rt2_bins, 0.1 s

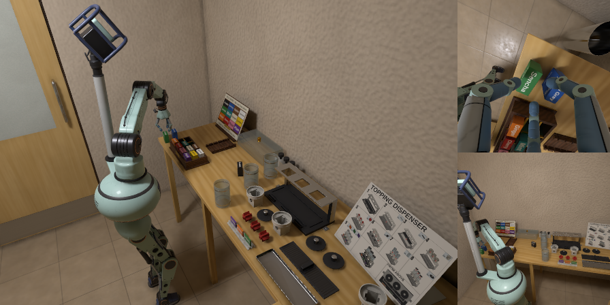R 341 552 98, 0 -1 -100, 99 -12 0, 48, tips 0 -32 146, 28 16 146, -27 17 146. Base. Camera -169 -1472 1130, 38 76 -53, 88 -47 -5

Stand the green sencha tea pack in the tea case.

0 128 128 128 128 128 128 168 128 128 128 128 128 128 128 128 128 128 128 128
